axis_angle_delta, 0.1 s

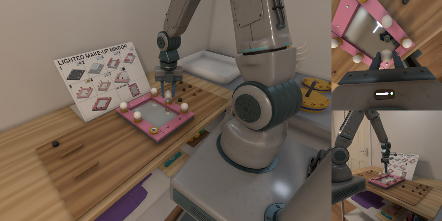R 432 -102 144, 1 0 -100, -73 -69 0, 34. Base. Camera 19 410 534, 52 -62 -59, -77 -64 0

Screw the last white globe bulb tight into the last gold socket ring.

position: -1.0 3.6 0.0; rotation: 0.04 0.02 1.00 10.0; gripper: 3.1
